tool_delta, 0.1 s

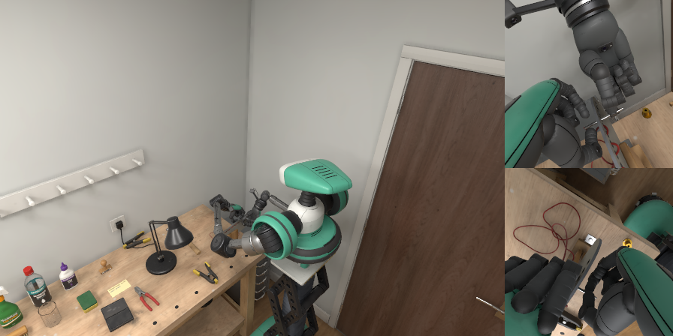R -18 1246 1396, -76 37 -53, 26 93 26, 0, tips 18 38 106, 20 51 108, 7 46 62, -10 43 56, -22 42 50. L -39 1247 1431, 18 98 -6, -72 8 -69, 7, tips 18 -31 107, 18 -63 107, 7 -44 73, -10 -41 65, -21 -39 59. Base. Camera 1406, 2 52 85, 100 -3 0

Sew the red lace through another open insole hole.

R499500500t502515492i503485489m500500500r500500500l500500500 L499499494500500500501t500500500i500500500m500500501r500501500l500500500 B500500500
